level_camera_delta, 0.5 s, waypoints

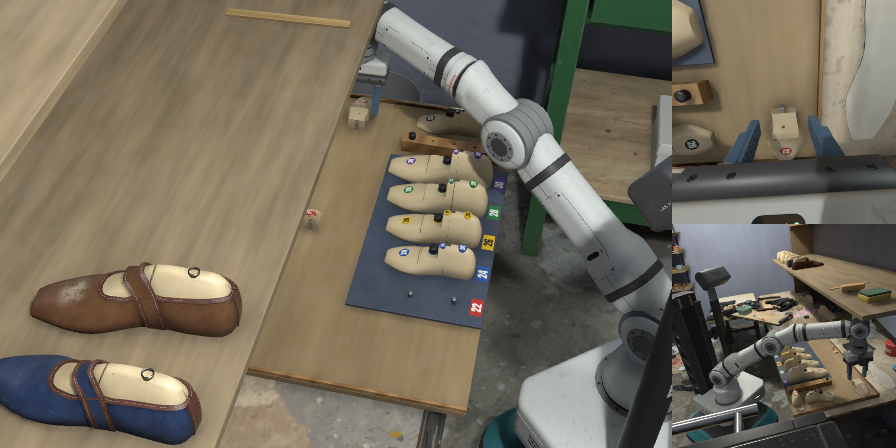R 48 1232 1591, 0 100 0, -98 0 21, 58. Base. Camera 1293, 0 70 72, 100 0 0

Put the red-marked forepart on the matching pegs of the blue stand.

R500534500500499501500 B500500500
